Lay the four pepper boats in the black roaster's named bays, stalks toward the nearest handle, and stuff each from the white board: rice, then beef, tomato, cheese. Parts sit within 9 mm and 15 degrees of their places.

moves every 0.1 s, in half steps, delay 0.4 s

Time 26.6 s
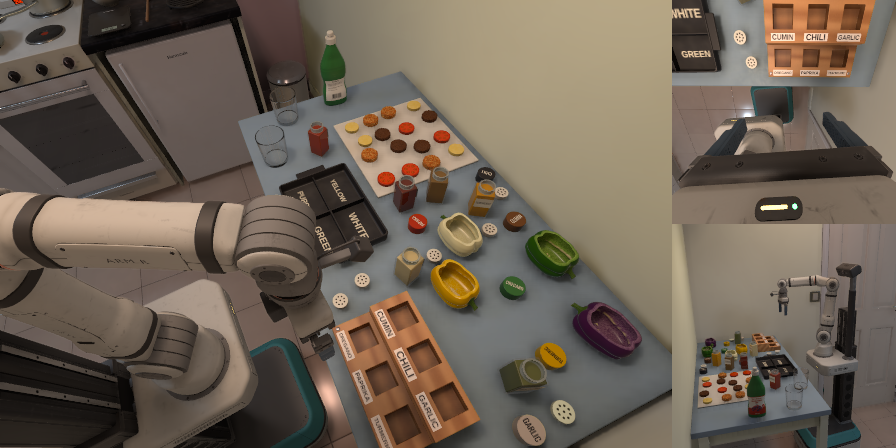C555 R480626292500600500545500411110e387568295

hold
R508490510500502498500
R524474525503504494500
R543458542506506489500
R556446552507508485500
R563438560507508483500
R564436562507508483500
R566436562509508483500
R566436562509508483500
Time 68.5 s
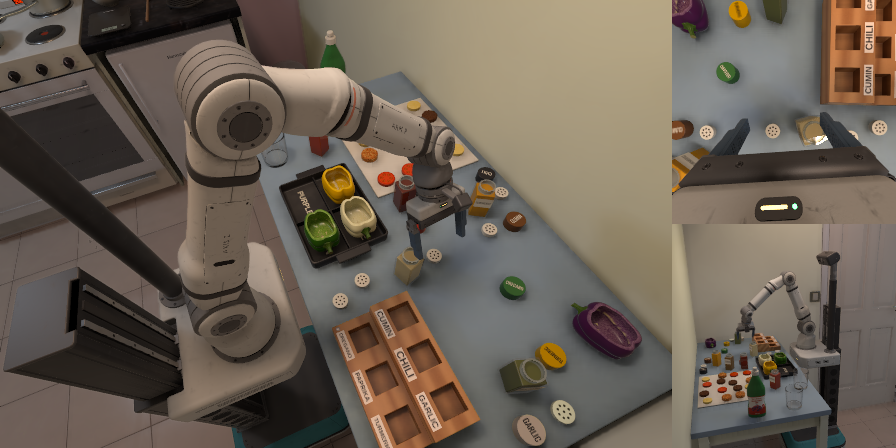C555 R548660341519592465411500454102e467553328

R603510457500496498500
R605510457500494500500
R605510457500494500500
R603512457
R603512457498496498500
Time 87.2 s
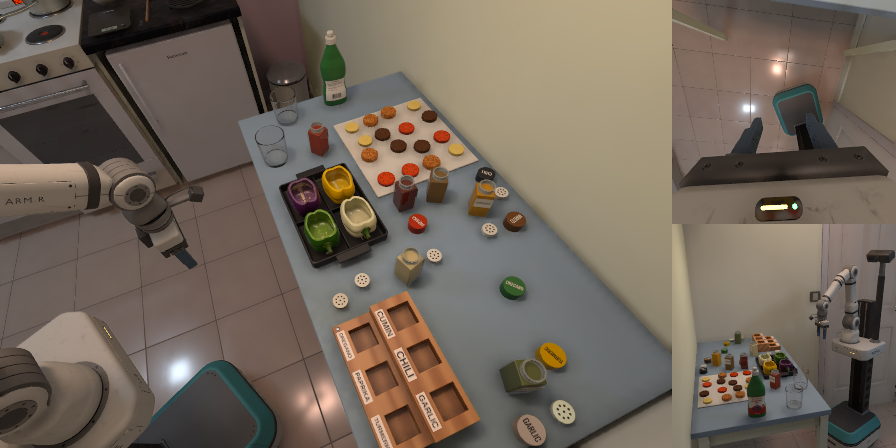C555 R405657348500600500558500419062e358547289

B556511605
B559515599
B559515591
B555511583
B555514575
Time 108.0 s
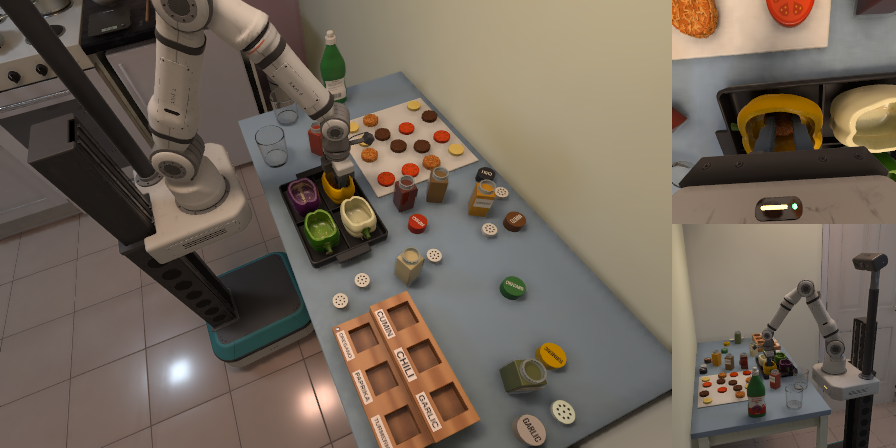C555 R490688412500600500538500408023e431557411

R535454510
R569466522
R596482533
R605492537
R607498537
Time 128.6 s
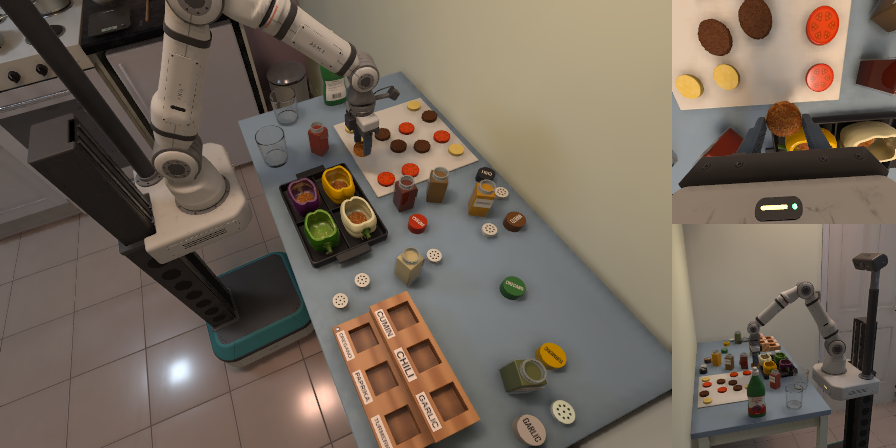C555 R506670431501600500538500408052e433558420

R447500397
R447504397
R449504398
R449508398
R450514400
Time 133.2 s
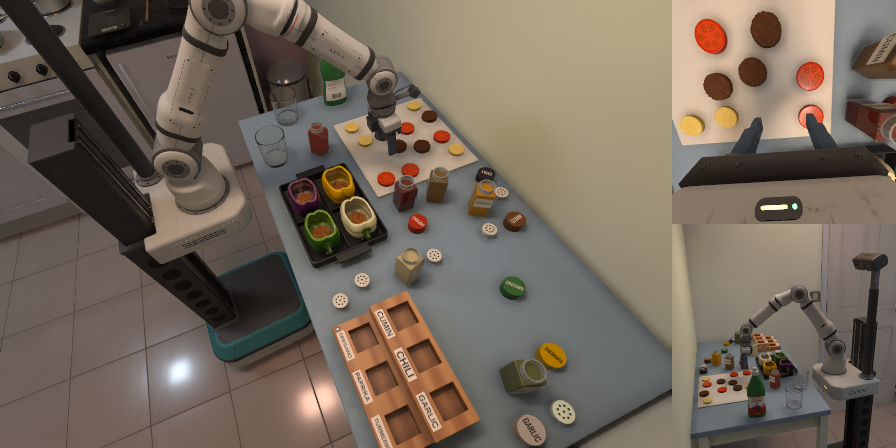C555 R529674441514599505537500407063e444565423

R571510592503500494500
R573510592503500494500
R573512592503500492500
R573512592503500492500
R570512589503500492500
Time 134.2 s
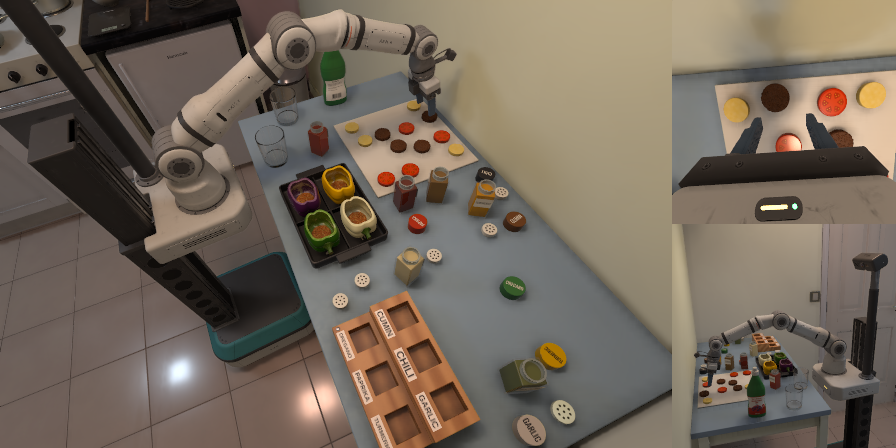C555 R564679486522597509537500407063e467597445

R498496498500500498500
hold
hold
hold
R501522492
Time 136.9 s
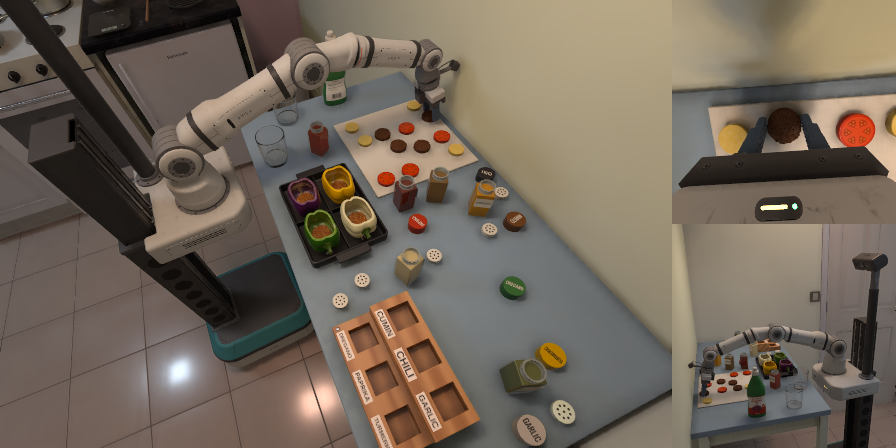C555 R570691491524597510538500407050e473613449

R418478421
R417480418
R417480418
R417482418
R418484421
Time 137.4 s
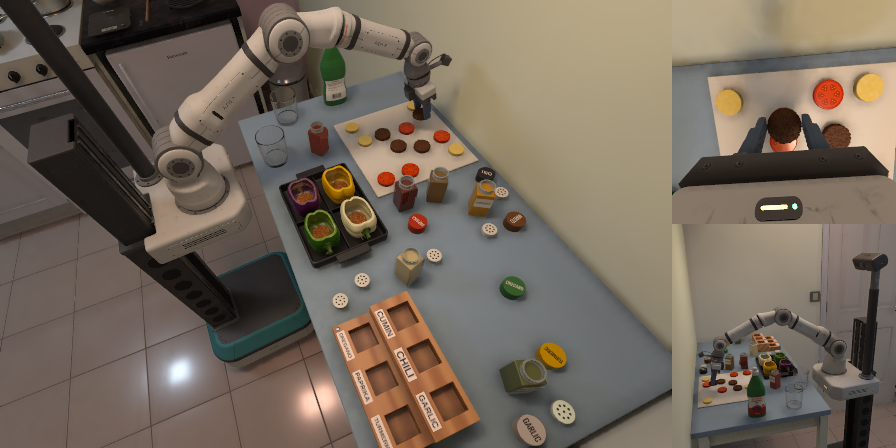C555 R558680478524596510538500407050e463589441

R418484421
R416484420
R416484420
R419486419
R419488419
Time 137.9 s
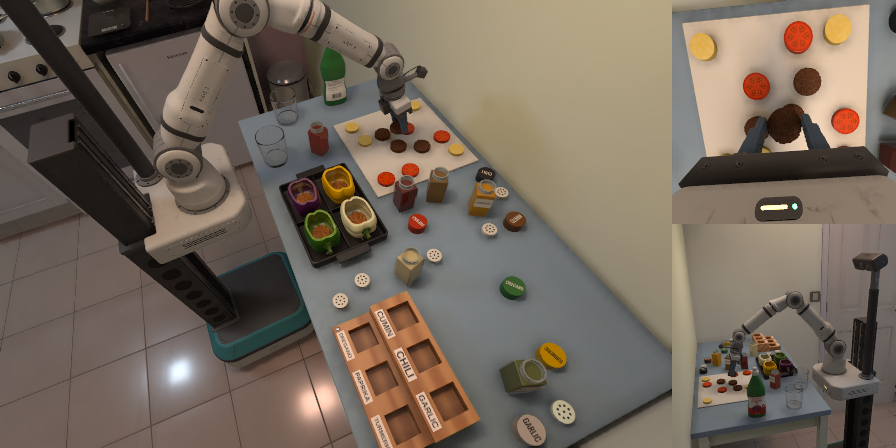C555 R536675457524596510538500407050e447568429

R418490421
R418494421
R418502421
R420510421
R430518433
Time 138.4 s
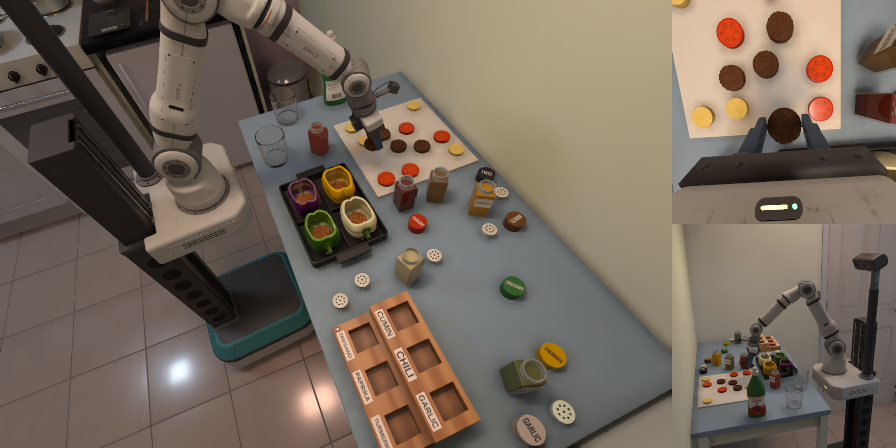C555 R513671434524596510538500407050e426554417

R446520448
R471514471
R490506488
hold
hold
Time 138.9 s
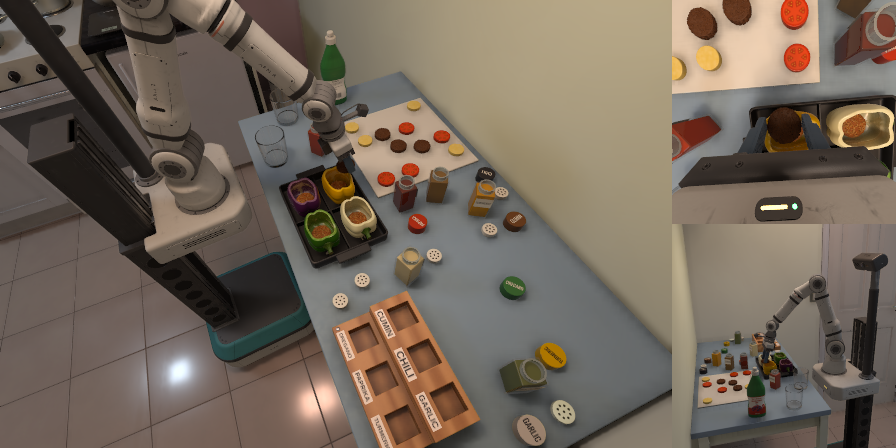C555 R495672417524596510538500407050e415550411

hold
hold
R500506502
R499516504500502500500
R500534502
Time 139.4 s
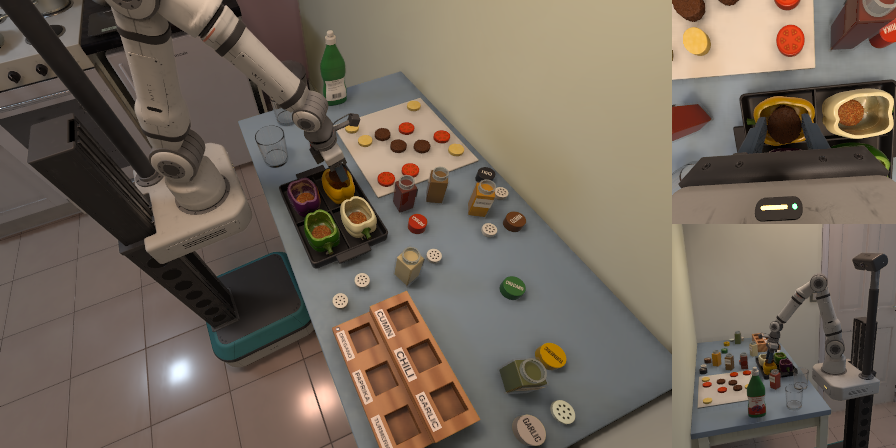C555 R491674413524597510538500407050e413549410

R500548500
R500546500
R498534500
R498516500
R498506500500500500506
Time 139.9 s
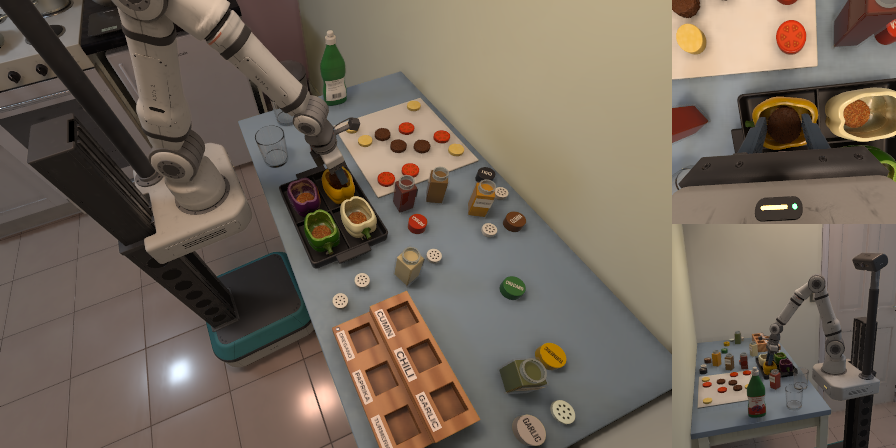C555 R491679413524597509537500407050e416550410

hold
hold
hold
hold
hold
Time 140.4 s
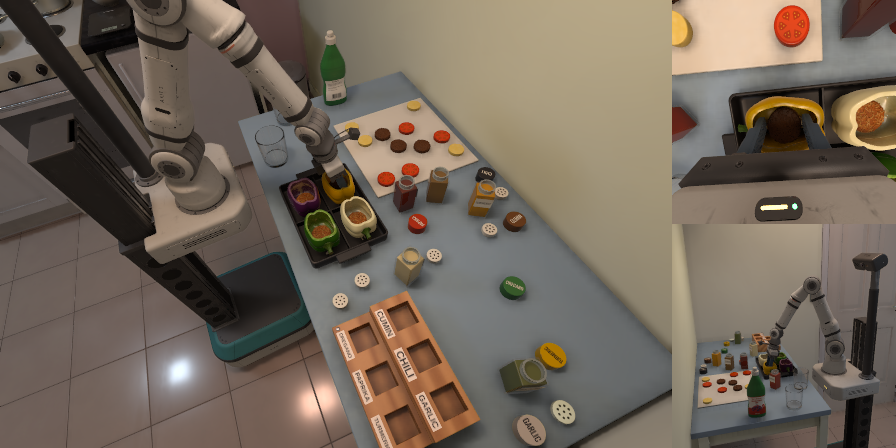C555 R491685413524597509537500407055e423553410

R500480500
R500462500
R500454500
R504460503
R528464515500500502500
R553468532499500506500
R575478546497500508500
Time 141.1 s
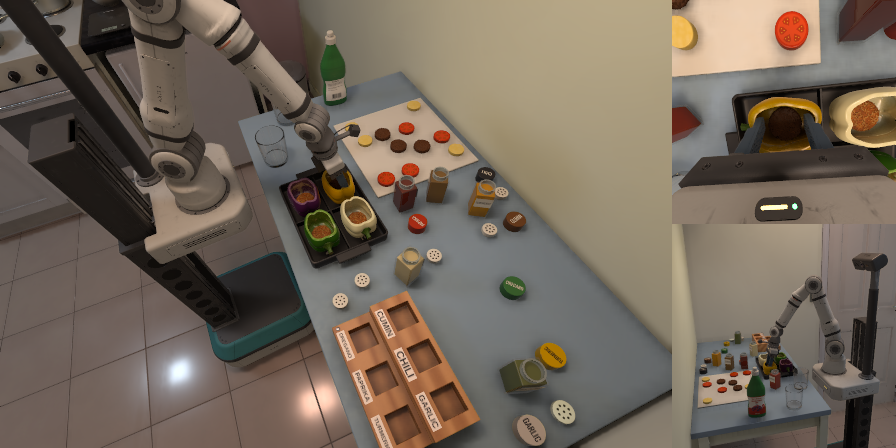C555 R491680413524597509537500407056e417551410

R584488551496498510500
R586498554496498510500
R588504554496500510507
R588508554497500508500
R588508554497500508500
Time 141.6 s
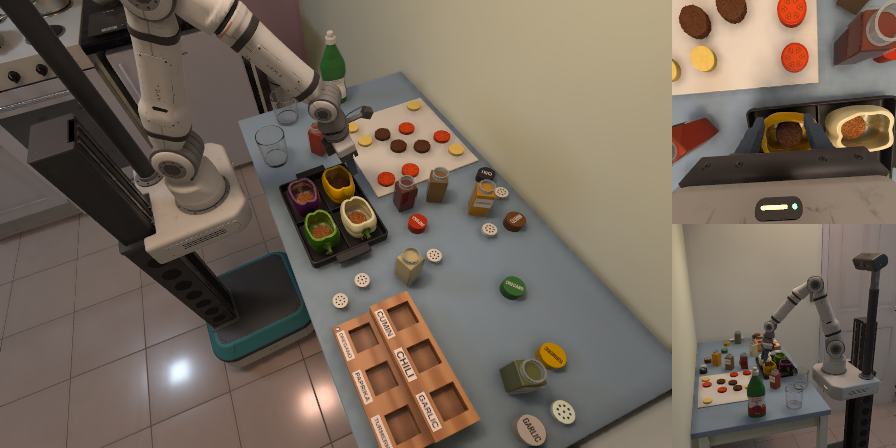C555 R500673419521597508537500407056e420552412

R586510554497500508500
R586512554497500508500
R586514554497498508500
R586514554497498508500
R586516552497500508500
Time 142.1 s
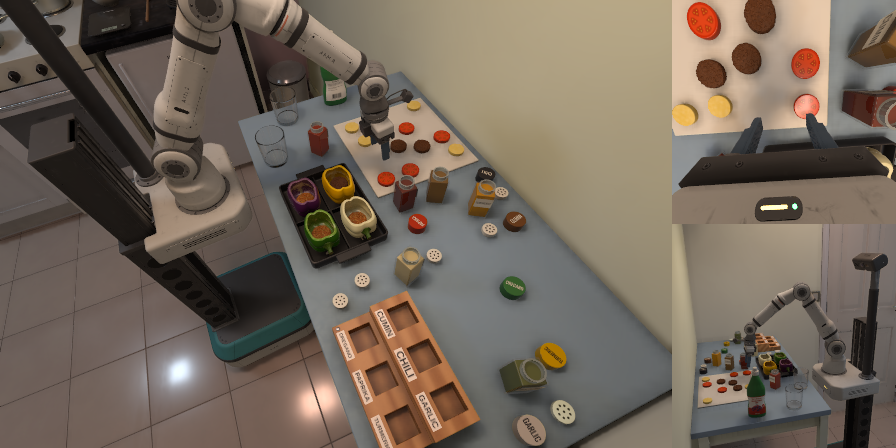C555 R523674433512599505537500407063e440562419

R584518551497500508500
R574522543499500508500
R555524534499500506500
R529516517
hold
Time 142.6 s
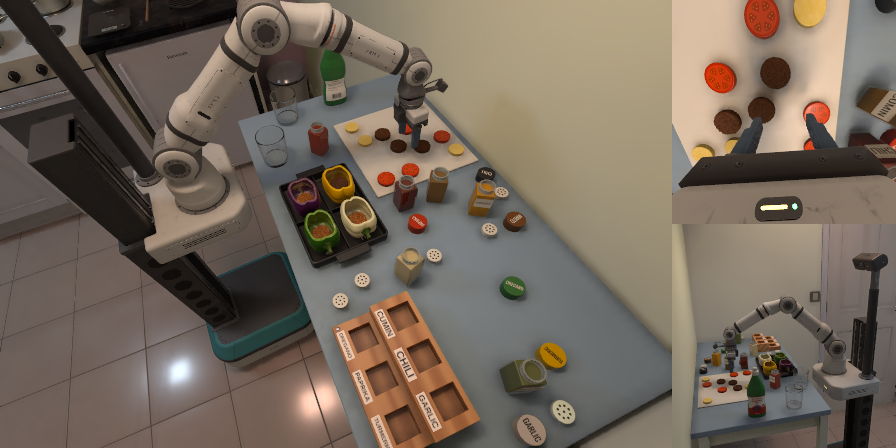C555 R545677447504600501538500408063e460580428

R500498500
hold
hold
hold
hold
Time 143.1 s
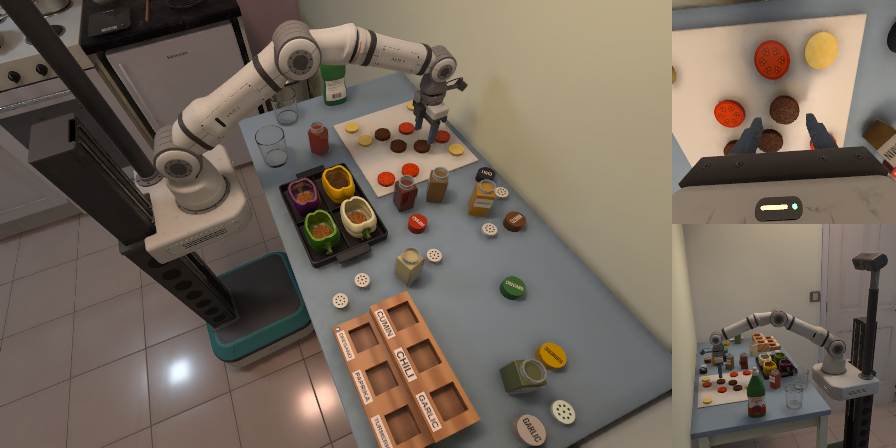C555 R557682454499600500538500408063e470596432

hold
hold
R500524498
R498548498
R498554498
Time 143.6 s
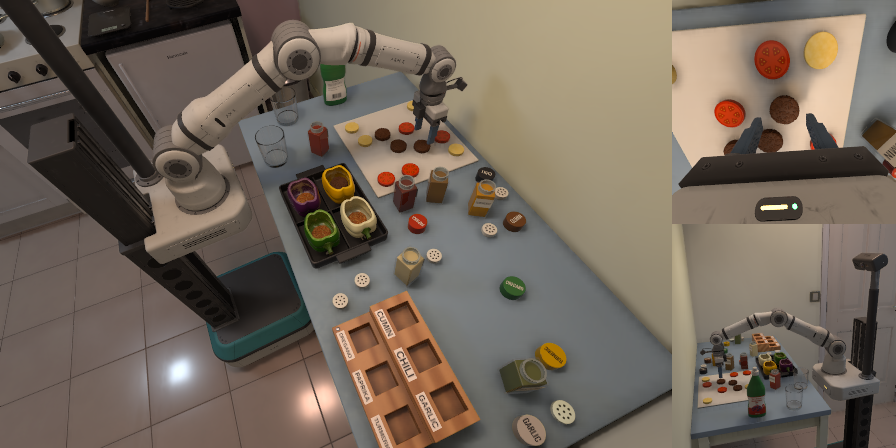C555 R557682454500600500538500408063e470596432

R500538500500500500497
R500520500500500500496
R500510500
hold
R500498500500500498497
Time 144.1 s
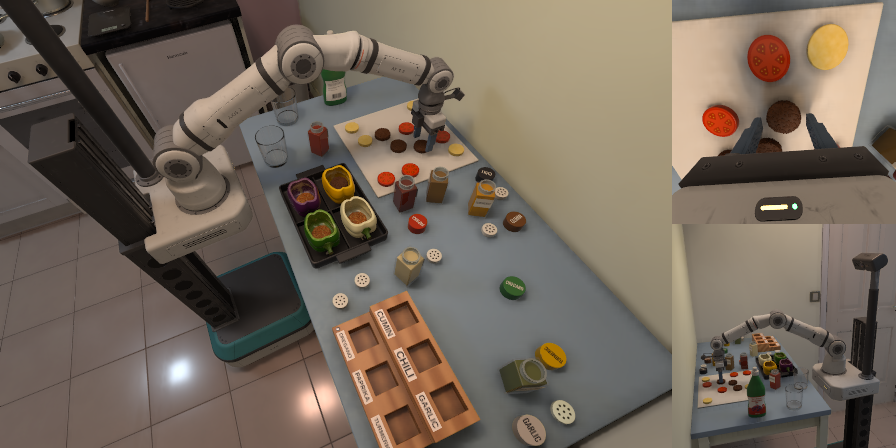C555 R557691454500600500538500408063e472599433

hold
R498498500500500500497
hold
hold
hold
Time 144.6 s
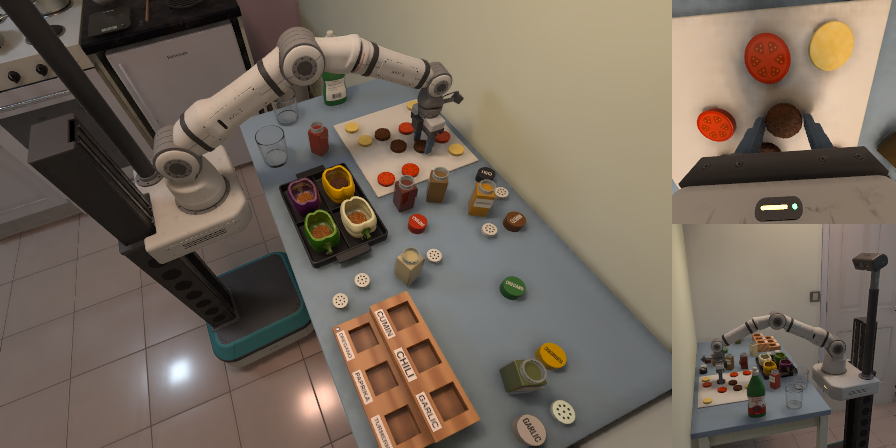C555 R557692454500600500538500408056e472600433

hold
R500476500500500500497
R496452497500500500496
R473442483
R443452466
R423462452
R417470443
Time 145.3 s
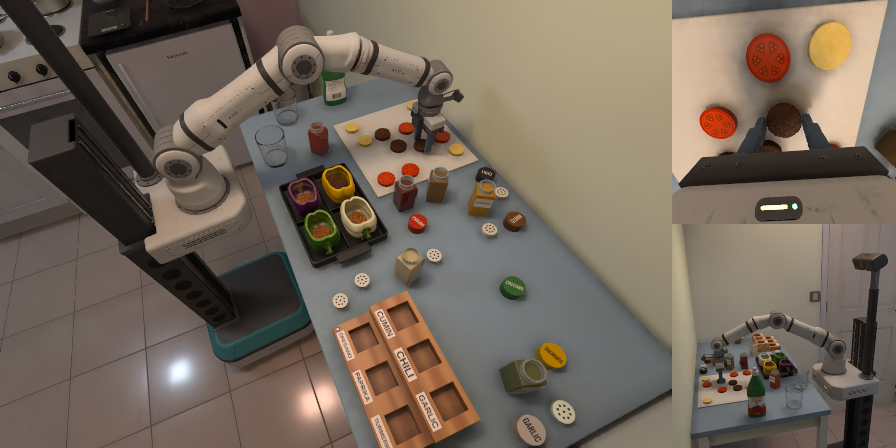C555 R557689454500600500538500408051e472599433

R416474437
R416474433
R419474427
R424474424
R431476419
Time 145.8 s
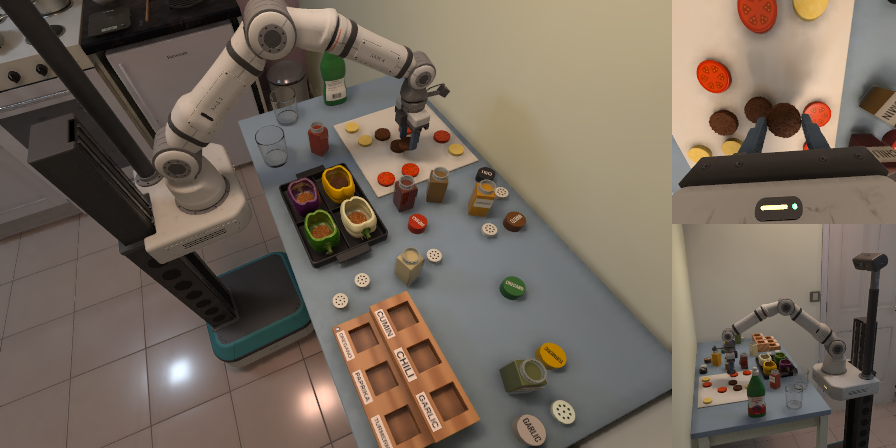C555 R541679443500600500538500408050e460581427

R435478418
R438482412
R443486409
R447492406
R452500404
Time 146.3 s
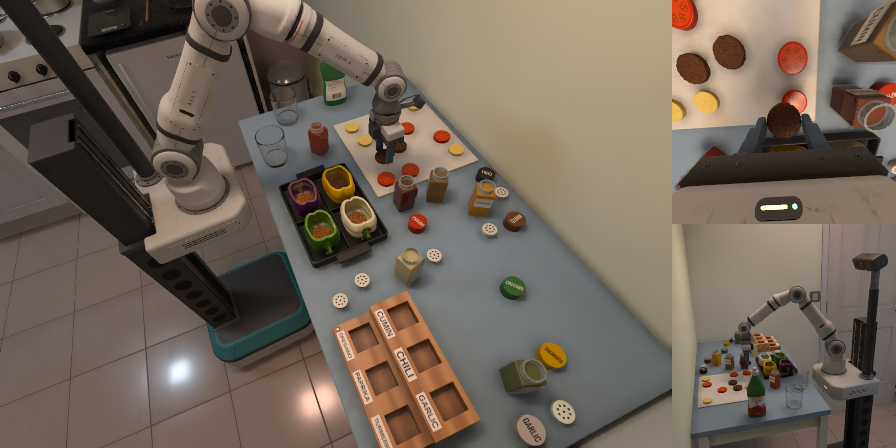C555 R521673424500600500538500408050e444564417

R456508401
R462514402
R472518414
R479518431
R488514461
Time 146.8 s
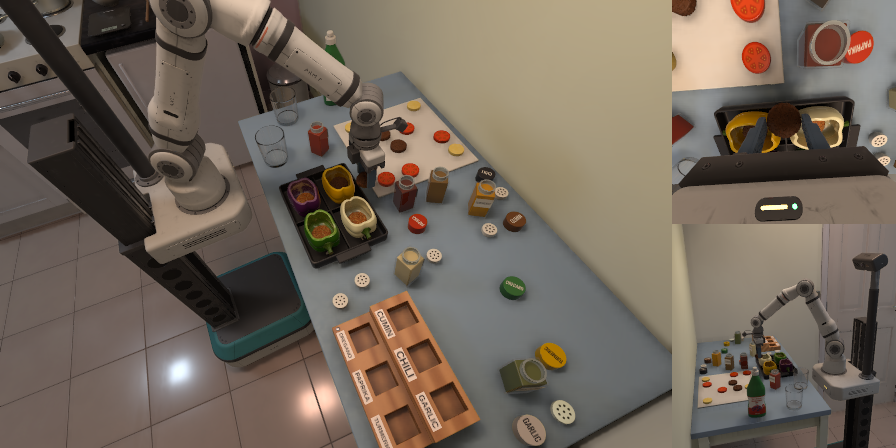C555 R507671399500600500538500408050e433557408

hold
hold
hold
hold
R500532500
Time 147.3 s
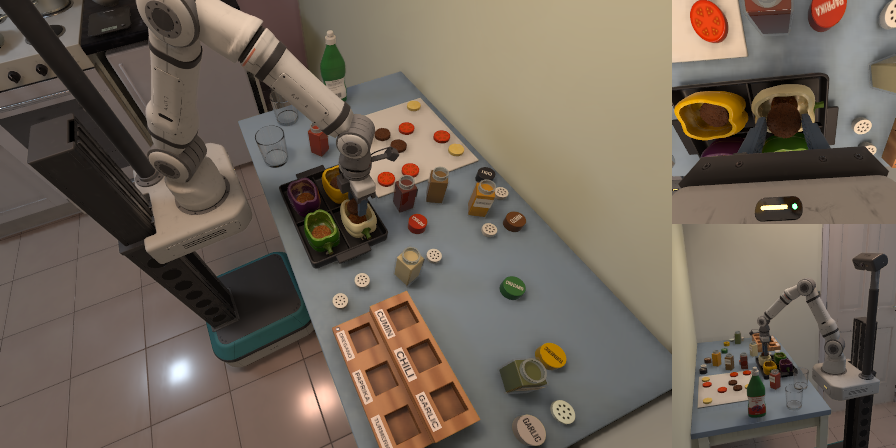C555 R501675382500600500538500408050e431557400

R500564500
R500564500
R500540500
R498516502
R498506500500498500506
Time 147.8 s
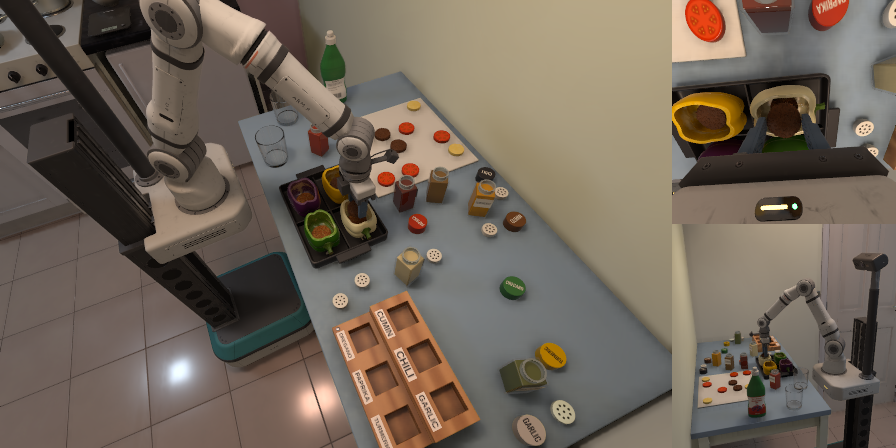C555 R501679382500600500538500408050e432558400

hold
R500498500500500500500
hold
hold
R500500500
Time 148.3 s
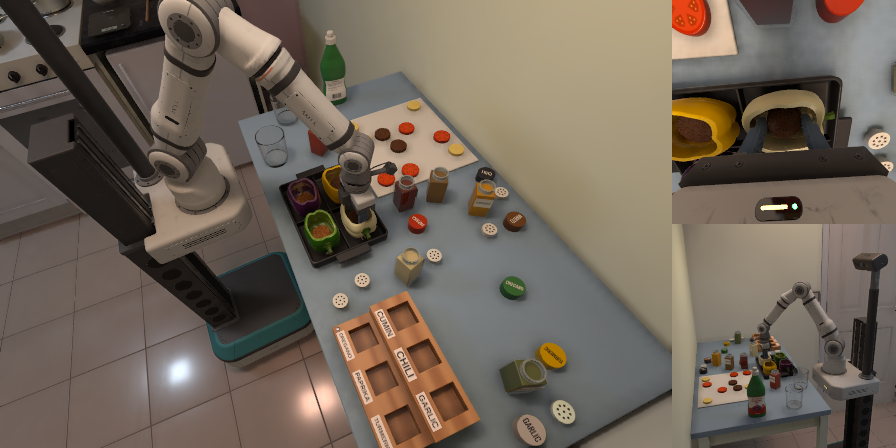C555 R501687382500600500539500408054e438561398

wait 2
R500480500
R500462500
R500452500
R501454504
R509460530
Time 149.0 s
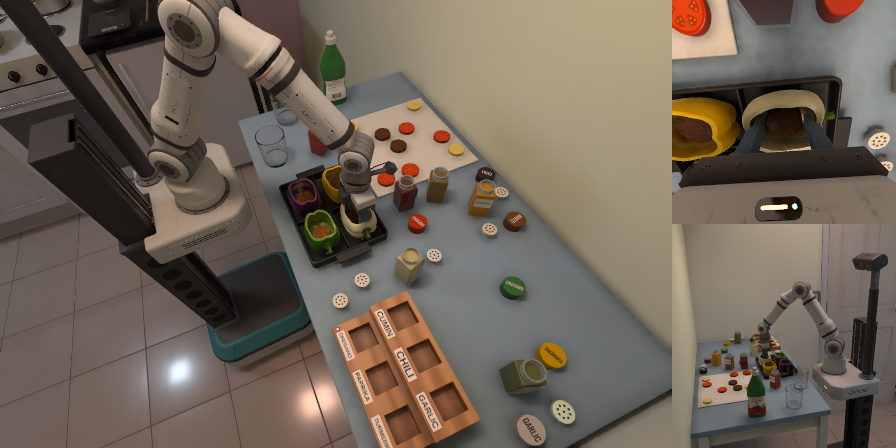C555 R501686382500600500539500408056e438561398

R518468562
R523478589
R528488598
R529494601
R529496602500500500507
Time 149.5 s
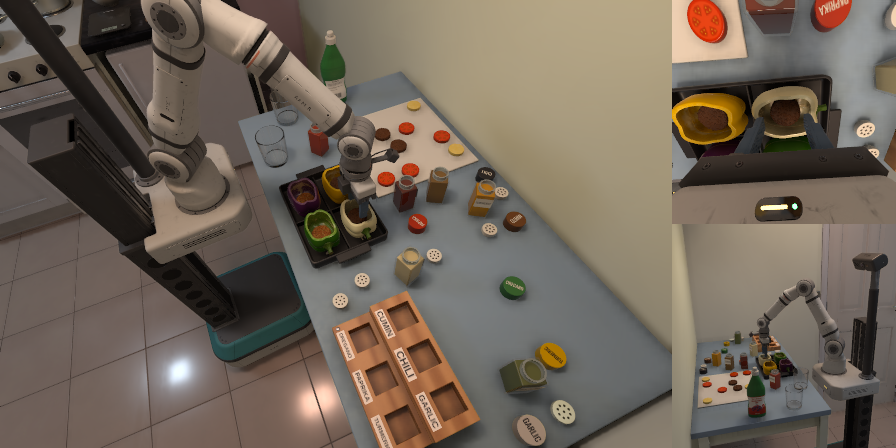C555 R502676384500600500538500408056e432557401

R529500602
R529504602
R529508601
R529510601
R529512601502498498500
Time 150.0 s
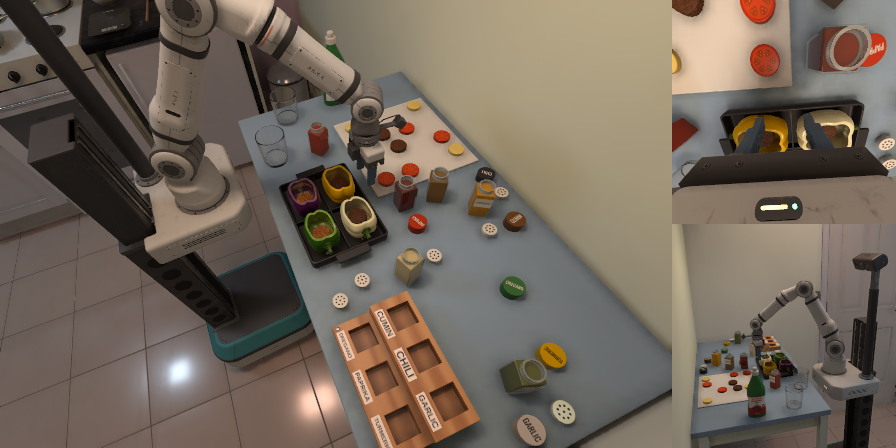C555 R509672409500600499539500408056e434558411

R529512602
R527514602
R527514600500500500500
R529516601
R528518598
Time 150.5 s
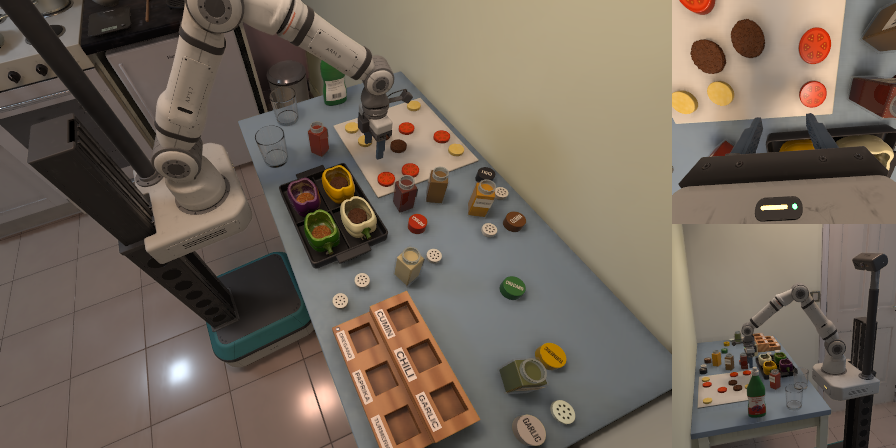C555 R517675436500600500539500408063e441563422

R524522583
R518524562
R510516534
hold
hold
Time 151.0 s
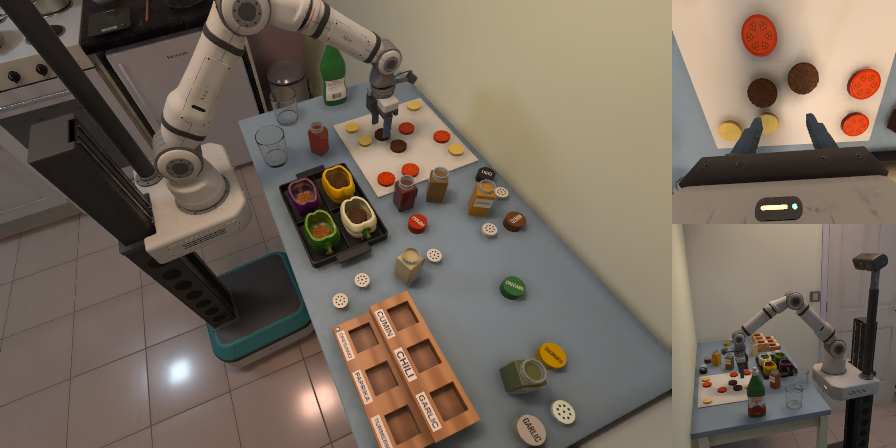C555 R524679462500600499539499408063e449572435

hold
hold
R500526500
R500548500
R500554500
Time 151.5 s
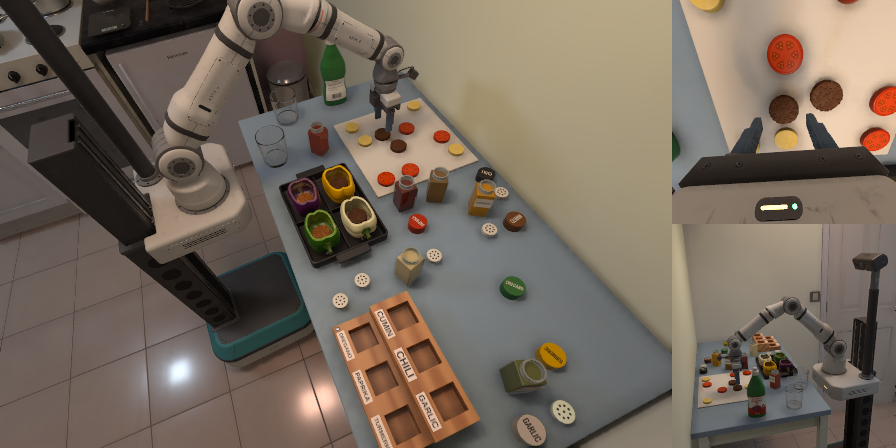C555 R526682471500600500539500408063e452576439

R500538500500500500497
R498522500500500500496
R500508500
R500502500
R500500500500500500497
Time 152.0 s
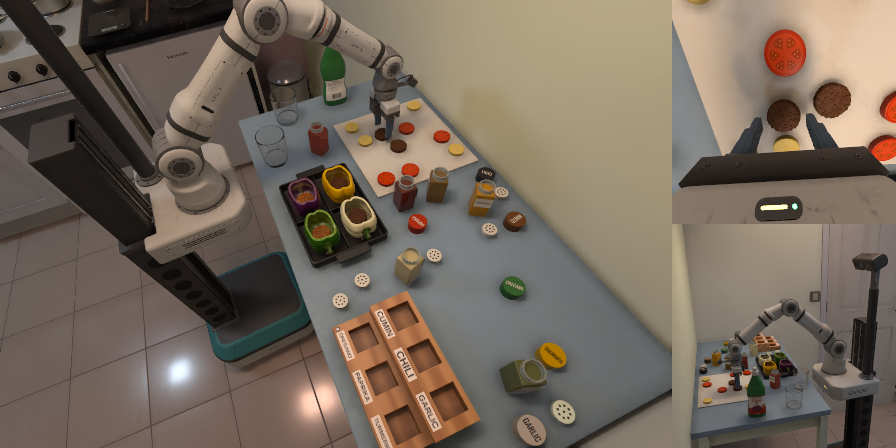C555 R526690471500600500539500408063e455579440

hold
R500500500500500500497
hold
hold
hold
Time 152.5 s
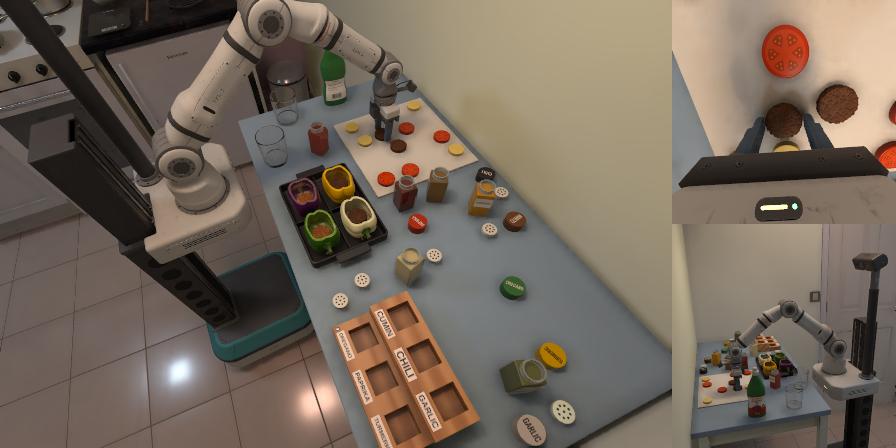C555 R526693471500600500539500408056e456580441

R498500500500500500497
R498500500500500500496
hold
R500500500
R500496500
R500474500
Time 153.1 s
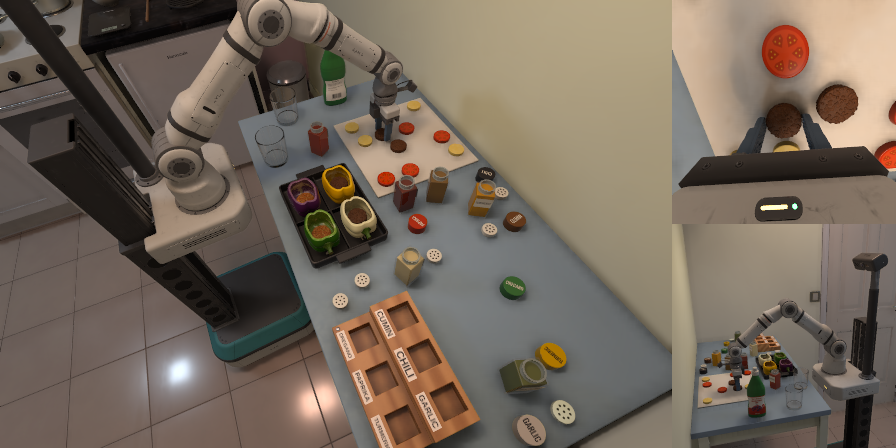C555 R526693471500600500539500408052e456580441

R497450495
R480442476
R458448452
R442456435
R433460427
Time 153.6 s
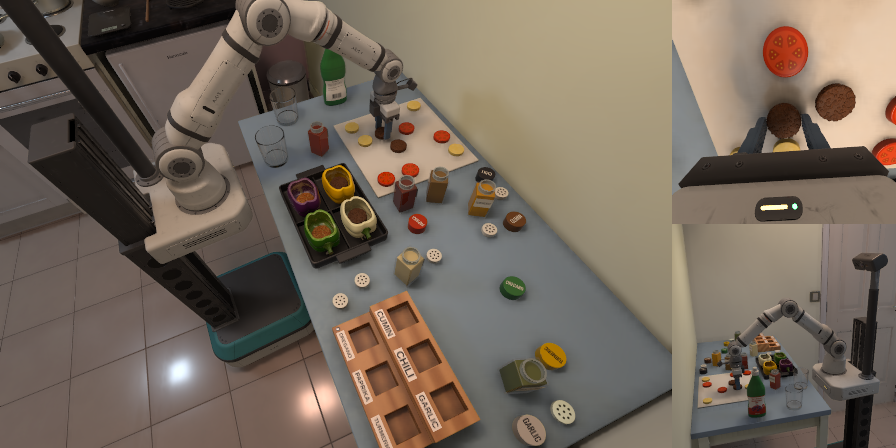C555 R526689471500600500539500408050e455580441

R430464425
R428466423
R430468423
R431470421
R429478421
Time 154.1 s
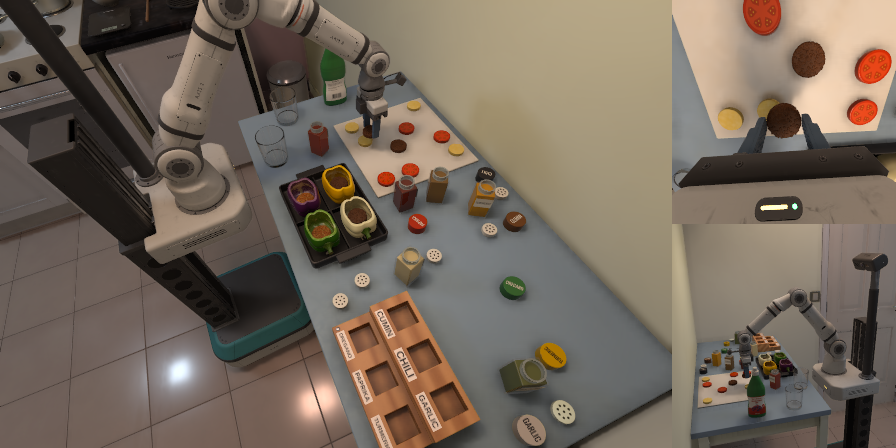C555 R514677457500600500539500408050e443566432

R427488420
R427496420
R429500421
R427504418
R427504418
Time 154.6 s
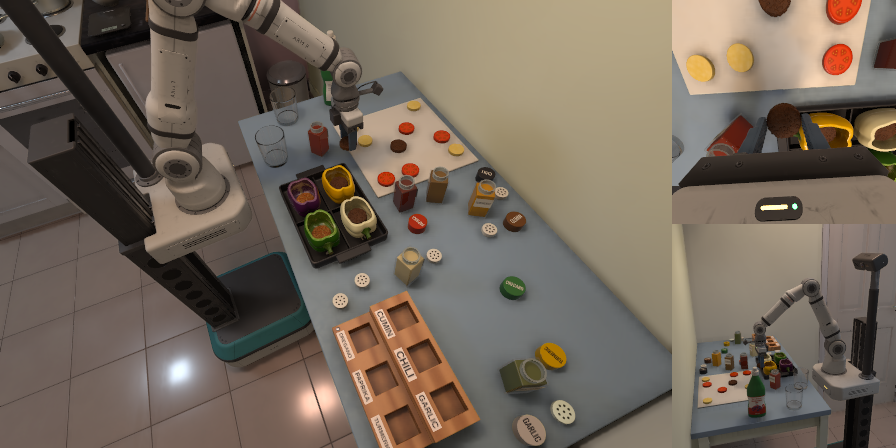C555 R495670436500600500539500408050e426554421

R427508420
R430512423
R439518432
R452520447
R475514471
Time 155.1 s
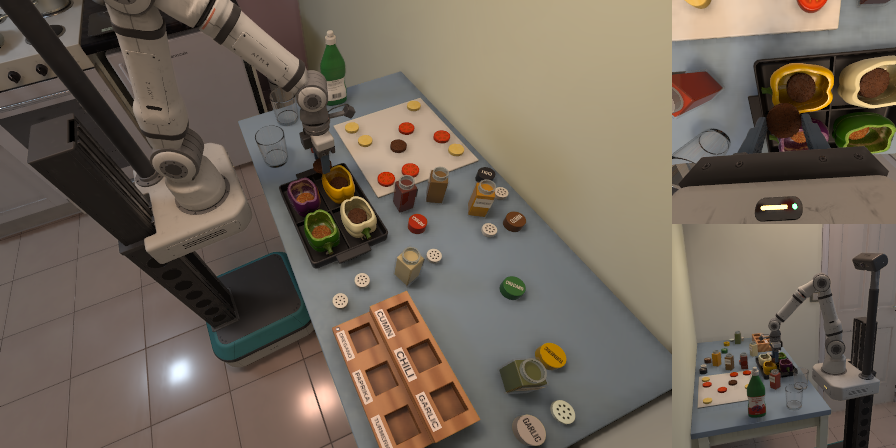C555 R476671415500600500539500408050e410549413

R492506490
R500500498500500500500
hold
hold
hold
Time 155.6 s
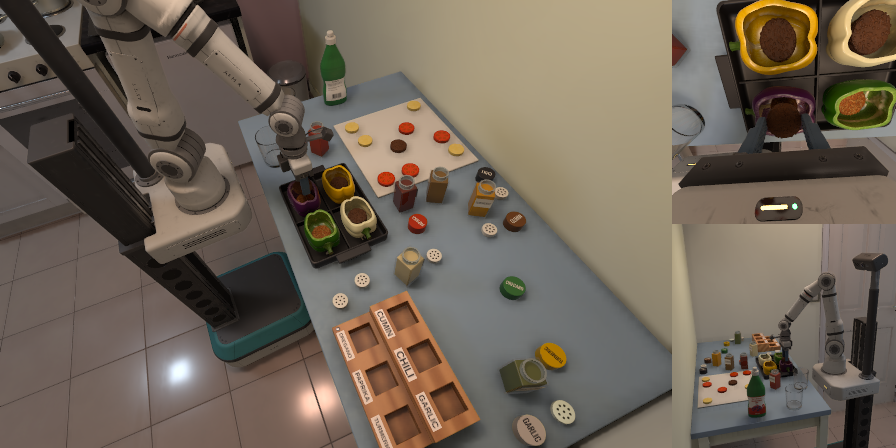C555 R464675402500600500539500408050e402547409

hold
R498508502
R498520502
R498538502
R500550500
R498548500
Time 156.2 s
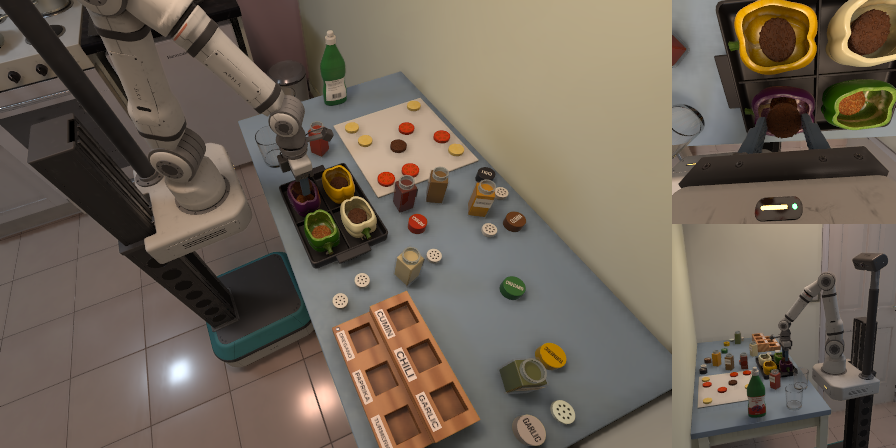C555 R464675402500600500539500408050e402547409

R500534500
R500516500
R498506500500500500506
hold
R500498500
